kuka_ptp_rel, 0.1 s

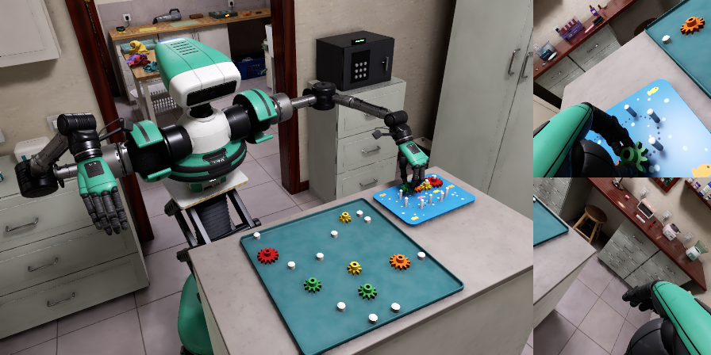R joints 105 100 -51 126 -84 95 -149, 359 -381 1148, 0 -1 -100, 100 -8 0, 96, tips 15 -12 123, 21 106 124, 4 106 125, -13 107 122, -28 104 102. L joints 79 91 -71 90 97 -51 -7, 516 512 931, 2 -5 -100, -100 8 -2, 13, tips 15 -32 124, 24 -61 126, 7 -59 124, -10 -43 56, -22 -42 51. Torso joints 212. Base. Camera 1177 -467 1665, -72 45 -52, 57 82 -7

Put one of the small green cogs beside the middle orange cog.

L: GRIP(0.0)
